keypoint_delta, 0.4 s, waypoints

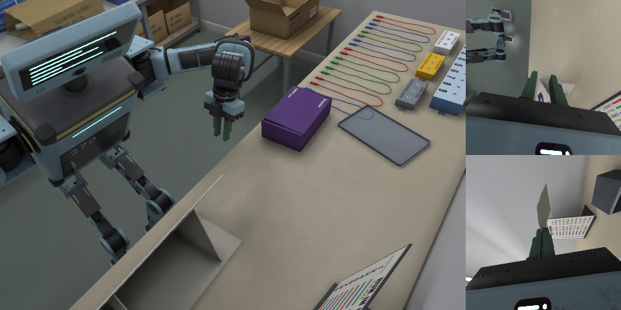R -332 578 131, 95 13 -28, -11 99 9, 0. L -83 728 789, -15 97 -18, 76 0 -65, 25. Base. Camera 913, -5 72 69, 100 7 0

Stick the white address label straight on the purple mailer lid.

R499500500501504501501495500 B495515504
